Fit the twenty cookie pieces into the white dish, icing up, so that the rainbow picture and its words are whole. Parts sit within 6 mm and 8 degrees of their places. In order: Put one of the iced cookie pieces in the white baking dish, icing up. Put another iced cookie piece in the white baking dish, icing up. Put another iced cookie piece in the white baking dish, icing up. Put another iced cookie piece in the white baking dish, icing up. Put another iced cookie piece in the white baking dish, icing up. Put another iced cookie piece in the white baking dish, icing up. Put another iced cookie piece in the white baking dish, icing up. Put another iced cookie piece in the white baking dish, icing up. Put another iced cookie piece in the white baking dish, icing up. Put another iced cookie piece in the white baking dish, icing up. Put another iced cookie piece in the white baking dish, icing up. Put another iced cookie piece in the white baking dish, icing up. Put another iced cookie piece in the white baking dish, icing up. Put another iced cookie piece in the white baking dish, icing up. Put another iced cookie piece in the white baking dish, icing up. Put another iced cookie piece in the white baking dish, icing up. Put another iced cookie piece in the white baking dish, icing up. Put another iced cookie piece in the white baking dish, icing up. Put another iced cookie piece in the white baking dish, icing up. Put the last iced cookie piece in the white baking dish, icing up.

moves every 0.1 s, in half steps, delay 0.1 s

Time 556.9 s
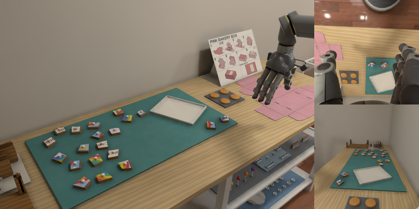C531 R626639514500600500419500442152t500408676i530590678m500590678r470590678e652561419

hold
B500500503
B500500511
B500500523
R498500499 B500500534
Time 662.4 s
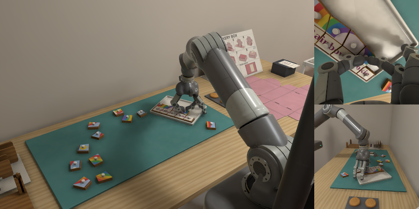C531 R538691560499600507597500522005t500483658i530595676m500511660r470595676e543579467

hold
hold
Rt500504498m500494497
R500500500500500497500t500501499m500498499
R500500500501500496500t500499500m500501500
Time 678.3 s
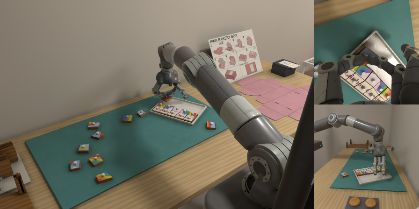C531 R514684586500597526596493527005t500483658i530594676m500511660r470598675e538599475

R500516497496502505500
R501520498
R500518500499500502500
R498516499
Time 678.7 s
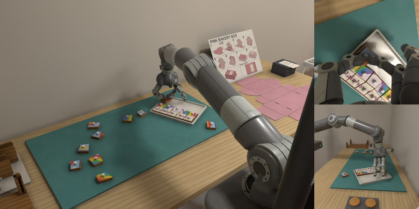C531 R514688586498597524596495526005t500483658i530594676m500511660r470598675e539601476

R498516499
R498516499
R498512499
hold
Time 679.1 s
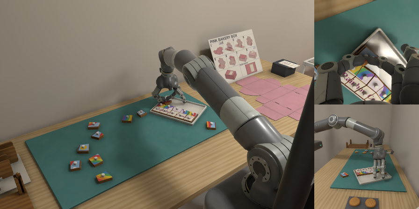C531 R513691586498597523596496526005t500483658i530594676m500511660r470598675e539602476

hold
hold
Rt500504498m500494496r500499500
R500500500500502497500t500501500m500498499
R500500500501502496500t500499500m500501500r500501500
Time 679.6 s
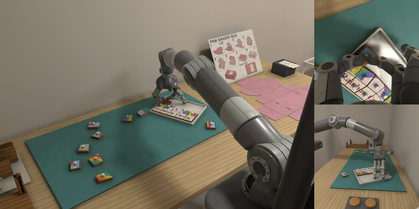C531 R513691586498597524596495526005t500483658i530594676m500511660r470597676e538603476

R499498502t500497500m500502500r500501500
R500486500t500496500m500504500
R500472497499498504500t500493500i500510495m500509500r500508495
R493458486499492504500t500495500i500516491r500515491
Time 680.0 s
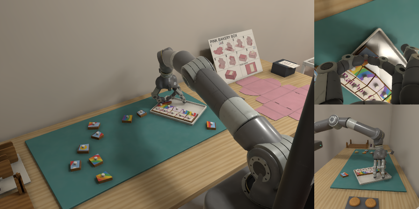C531 R513689586500597524596494526010t500481658i530594676m500514660r470598675e538601476

R488452471499486502500t500497500i500521488r500520487
R475460444498472499500i500516490r500516489
R461472416500458497500i500511493r500512491
R453484399500450497500i500509493r500507494
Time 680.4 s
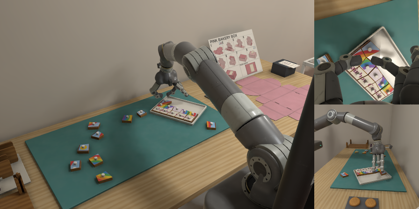C531 R509681577495597523591495542020t500477658i530616664m500521660r470619662e537583467

R451494392498446496500i500507494
R449502390498446496500r500503497
R449502390498446496500
R451500389498446496500
